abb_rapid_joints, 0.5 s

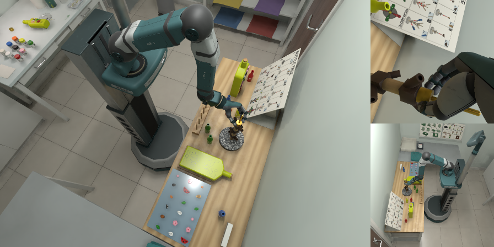R joints -6 55 125 -58 -64, 581 34 255, 60 -48 -65, 62 79 -1, 24, tips 15 27 125, 21 65 126, 4 65 125. Torso joints 858. Base. Camera 550 -422 1163, -21 35 -91, 91 41 -6
MoveAbsJ [-6.2,54.7,125.0,-58.2,-63.6], vmax, fine, tool0;
g_MoveTo 23.7;
Set_thumb [15.1,26.5,124.6];
Set_index [21.3,65.0,125.9];
Set_middle [3.9,65.4,125.4];
Set_torso [857.9];
Set_base [0.0,0.0,0.0];

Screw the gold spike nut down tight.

MoveAbsJ [-5.8,51.9,123.8,-49.2,-57.8], vmax, fine, tool0;
g_MoveTo 6.0;
Set_thumb [16.3,41.2,121.2];
Set_index [20.8,54.4,123.3];
Set_middle [3.8,60.1,124.1];
